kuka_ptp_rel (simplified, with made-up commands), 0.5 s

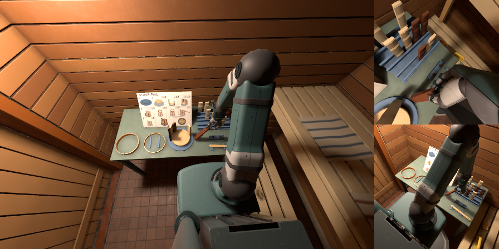R joints 7 35 125 20 87, 450 -15 989, 3 60 -80, -6 -80 -60, 6, tips 15 37 124, 24 58 125, 6 58 124. Torso joints 807. Base. Head -4 58. Camera 9 168 1744, 53 -4 -85, -7 -100 0

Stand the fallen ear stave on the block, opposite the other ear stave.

PTP_REL {A1 -1.69, A2 -0.82, A3 0.56, A4 -0.25, A5 3.21}
GRIP(0.0)
